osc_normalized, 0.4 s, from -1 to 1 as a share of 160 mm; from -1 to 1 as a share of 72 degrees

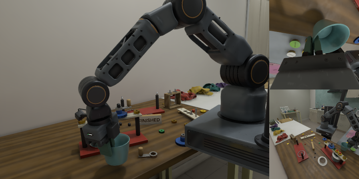R 297 433 96, 6 -17 -98, 30 -94 17, 7. Base. Camera -107 691 365, 71 -68 -19, -70 -71 -6

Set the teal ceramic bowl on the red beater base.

[0.132, -0.162, 0.542, 0.000, 0.000, 0.000, 0.88, 0.000, 0.000, 0.000]
